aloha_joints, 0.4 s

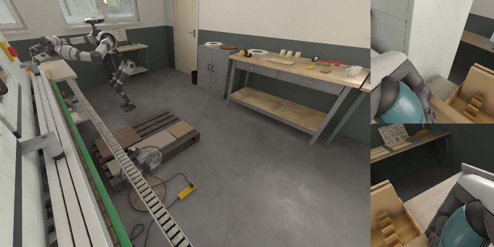R joints 114 39 -74 99 39 -77 121, 929 -105 1040, 47 47 -75, 68 -73 -2, 0, tips 29 54 100, 26 59 153, 9 55 93. L joints 101 57 -60 104 32 -71 113, 914 342 1035, 61 -35 -72, -58 -81 -9, 0, tips 30 -55 100, 22 -89 159, 9 -55 93. Torso joints 354. Base. Camera 736 2661 1518, -49 -62 -61, -78 63 -2
[1.762, 0.996, -1.043, 1.806, 0.555, -1.231, 1.974, 0.00, 0.030, -0.055, 0.100, 0.022, -0.089, 0.159, 0.009, -0.055, 0.093, 1.995, 0.684, -1.293, 1.730, 0.676, -1.344, 2.113, 0.00, 0.029, 0.054, 0.100, 0.026, 0.059, 0.153, 0.009, 0.055, 0.093, 0.354, 0.000, 0.000, 0.000]

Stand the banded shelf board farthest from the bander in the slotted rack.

[1.782, 0.921, -1.048, 1.658, 0.563, -1.134, 1.899, 0.00, 0.030, -0.054, 0.100, 0.028, -0.048, 0.149, 0.009, -0.055, 0.093, 2.004, 0.583, -1.300, 1.567, 0.666, -1.273, 2.064, 0.00, 0.030, 0.054, 0.100, 0.032, 0.030, 0.138, 0.008, 0.055, 0.094, 0.355, 0.000, 0.000, 0.000]
